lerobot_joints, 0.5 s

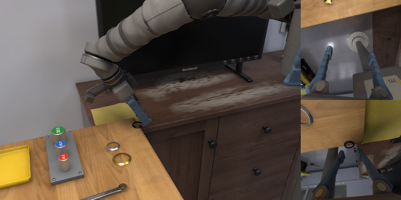R joints 104 -20 132 90 24 86 111, 428 -350 31, -49 4 -87, -8 -100 0, 44. L joints 115 37 -82 129 -98 116 -150, 321 106 307, 0 0 -100, -43 -90 0, 124. Camera 747 386 561, -37 -78 -51, -90 43 0
{"right_j1.pos": 103.7, "right_j2.pos": -20.0, "right_j3.pos": 132.3, "right_j4.pos": 90.3, "right_j5.pos": 23.9, "right_j6.pos": 86.4, "right_j7.pos": 110.9, "right_grip.pos": 35, "left_j1.pos": 115.4, "left_j2.pos": 37.2, "left_j3.pos": -82.0, "left_j4.pos": 128.7, "left_j5.pos": -98.4, "left_j6.pos": 116.4, "left_j7.pos": -149.8, "left_grip.pos": 100}

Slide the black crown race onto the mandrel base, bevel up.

{"right_j1.pos": 100.6, "right_j2.pos": -19.5, "right_j3.pos": 132.2, "right_j4.pos": 88.3, "right_j5.pos": 26.3, "right_j6.pos": 85.1, "right_j7.pos": 111.6, "right_grip.pos": 35, "left_j1.pos": 115.4, "left_j2.pos": 37.2, "left_j3.pos": -82.0, "left_j4.pos": 128.7, "left_j5.pos": -98.4, "left_j6.pos": 116.4, "left_j7.pos": -149.8, "left_grip.pos": 100}
